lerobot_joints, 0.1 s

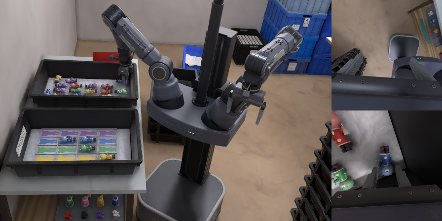R joints 70 30 -52 121 63 30 -93, -78 -508 33, -10 -3 -99, -95 -30 10, 40. L joints -17 -13 -11 103 -22 91 6, 300 300 376, 0 0 -100, 0 -100 0, 110. Torso joints 518. Base. Camera 1458 532 1184, -73 -35 -59, -50 86 9
{"right_j1.pos": 69.5, "right_j2.pos": 30.4, "right_j3.pos": -51.9, "right_j4.pos": 120.6, "right_j5.pos": 62.8, "right_j6.pos": 30.0, "right_j7.pos": -92.7, "right_grip.pos": 36, "left_j1.pos": -17.1, "left_j2.pos": -12.6, "left_j3.pos": -11.1, "left_j4.pos": 103.3, "left_j5.pos": -22.3, "left_j6.pos": 91.4, "left_j7.pos": 6.2, "left_grip.pos": 100, "t1.pos": 518.2, "forward.pos": 0.0, "left.pos": 0.0, "turn_left.pos": 0.0}

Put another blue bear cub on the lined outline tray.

{"right_j1.pos": 70.8, "right_j2.pos": 31.4, "right_j3.pos": -50.3, "right_j4.pos": 120.4, "right_j5.pos": 64.4, "right_j6.pos": 29.3, "right_j7.pos": -94.1, "right_grip.pos": 23, "left_j1.pos": -17.1, "left_j2.pos": -12.6, "left_j3.pos": -11.1, "left_j4.pos": 103.3, "left_j5.pos": -22.3, "left_j6.pos": 91.3, "left_j7.pos": 6.2, "left_grip.pos": 100, "t1.pos": 518.2, "forward.pos": -0.2, "left.pos": 0.0, "turn_left.pos": 0.0}
